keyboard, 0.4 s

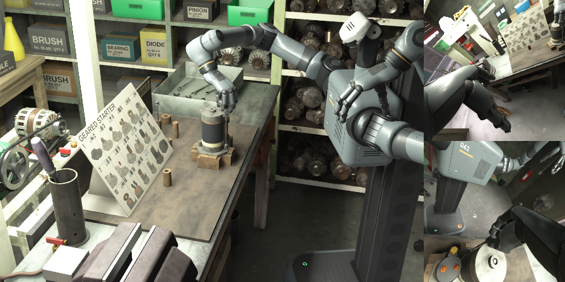R 43 821 1673, 2 100 -3, 71 -4 -70, 9, tips 17 35 124, 25 60 125, 6 60 125, -13 40 66. L 369 599 1197, 0 100 -1, 100 0 8, 96, tips 17 13 122, 29 -106 123, 6 -107 125, -18 -107 121. Base. Camera 1848, 0 49 87, 100 1 0

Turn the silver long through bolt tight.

R> d1 r1 s1 e39 x9 thumb 1 8 -3 index 0 -1 -1 middle 0 -6 -2 ring 0 0 -2
